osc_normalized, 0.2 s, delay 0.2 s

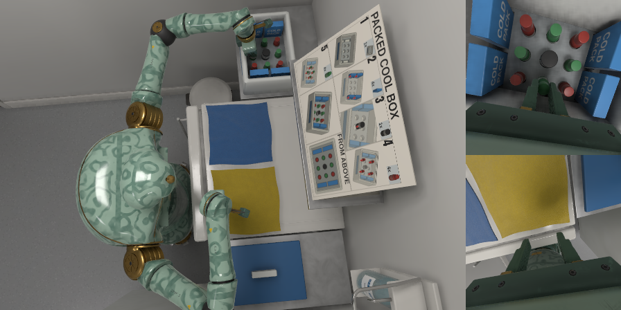R 377 -89 152, 0 0 -100, 0 -100 0, 50. L 539 527 95, 25 1 -97, 4 -100 0, 20. Base. Camera 423 -138 1277, 1 21 -98, 100 -5 0

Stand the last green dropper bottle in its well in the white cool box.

[0.000, 0.000, 0.000, 0.000, 0.000, 0.000, 0.09, 0.003, 0.003, -0.018, 0.000, 0.000, 0.000, 1.00, 0.000, 0.000, 0.000]
